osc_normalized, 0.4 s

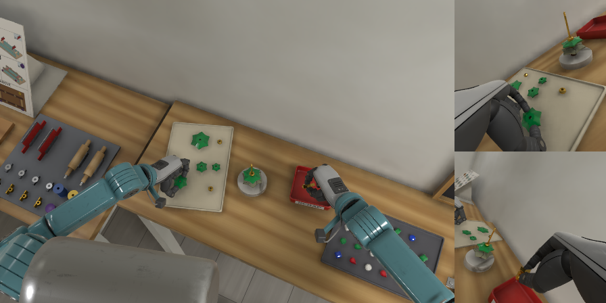R 491 -92 1021, 11 41 -91, 75 56 34, 0, tips 15 38 124, 16 55 125, 6 45 63. L 395 231 914, 1 -21 -98, -100 2 -2, 16, tips 17 -25 107, 17 -67 107, 6 -44 63. Base. Camera 68 -161 2038, 37 25 -89, 45 -89 -7

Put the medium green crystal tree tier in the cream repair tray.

[0.000, 0.000, 0.000, 0.000, 0.000, 0.000, 0.99, 0.000, 0.000, 0.000, 0.000, 0.000, 0.000, 0.000, 0.000, 0.000, 0.000, 0.002, -0.056, 0.000, 0.000, 0.000, 0.68, -0.001, 0.034, 0.007, -0.001, -0.035, 0.013, 0.000, 0.000, 0.000, 0.000, 0.000, 0.000]
